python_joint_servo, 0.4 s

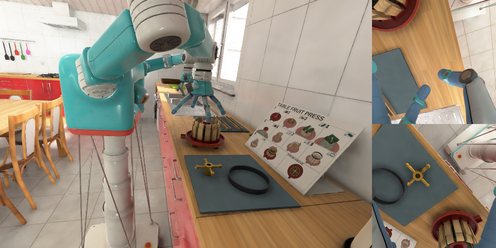R joints 105 73 -88 122 111 -82 -30, 372 -240 246, 1 0 -100, -12 99 0, 126, tips 0 -95 108, 95 0 109, 0 95 109, -93 0 110. L joints 86 71 -65 121 -74 94 -79, 373 244 243, 0 0 -100, -85 -52 0, 20, tips 0 17 123, 96 0 109, 0 -16 123, -96 0 109. Torso joints 532. Base. Camera 250 -840 416, 12 94 -32, 99 -10 8
right.servo_j([1.831, 1.282, -1.532, 2.127, 1.935, -1.427, -0.528])
right.gripper.move(0.126)
right.move_thumb(0.000, -0.095, 0.108)
right.move_index(0.095, 0.000, 0.109)
right.move_middle(0.000, 0.095, 0.109)
right.move_ring(-0.093, 0.000, 0.110)
left.servo_j([1.501, 1.240, -1.131, 2.116, -1.296, 1.638, -1.377])
left.gripper.move(0.020)
left.move_thumb(0.000, 0.017, 0.123)
left.move_index(0.096, 0.000, 0.109)
left.move_middle(0.000, -0.016, 0.123)
left.move_ring(-0.096, 0.000, 0.109)
torso.move(0.532)
base.move(0.000, 0.000, 0.000)

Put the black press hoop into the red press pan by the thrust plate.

right.servo_j([1.828, 1.287, -1.533, 2.128, 1.934, -1.425, -0.534])
right.move_index(0.095, 0.000, 0.108)
right.move_ring(-0.095, 0.000, 0.108)
left.servo_j([1.505, 1.236, -1.132, 2.116, -1.297, 1.640, -1.371])
left.move_index(0.096, 0.000, 0.108)
left.move_middle(0.000, -0.017, 0.123)
base.move(0.002, -0.002, 0.073)
